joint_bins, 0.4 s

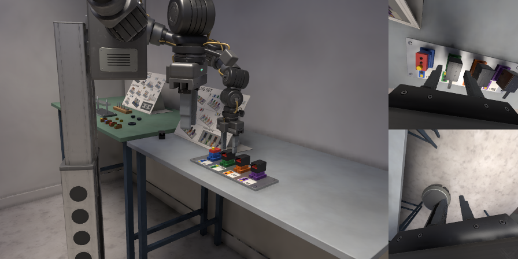R joints 41 120 -54 127 -70 13 -47, 202 -596 341, 0 1 -100, -44 -90 0, 28. L joints 75 -5 -109 76 -69 -11 20, 465 -16 81, 1 0 -100, 48 -88 0, 52. Torso joints 915. Base. Camera 95 -1256 503, 17 95 -26, 98 -17 2

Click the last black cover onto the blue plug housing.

128 128 128 128 128 128 128 66 153 172 119 226 127 119 211 120 128 128 128 128
